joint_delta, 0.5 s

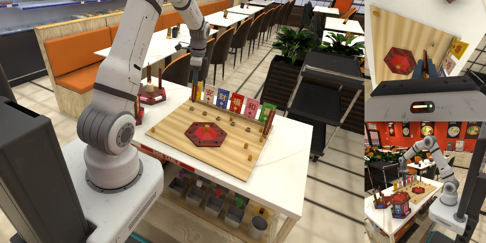R joints -1 30 97 -1 53 -108, 611 7 1092, 0 -1 -100, 95 33 0, 13. Torso joints 606. Base. Camera -255 -366 1528, 73 36 -58, 48 -88 6

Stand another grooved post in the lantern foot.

R359515481501502532493 B500500500
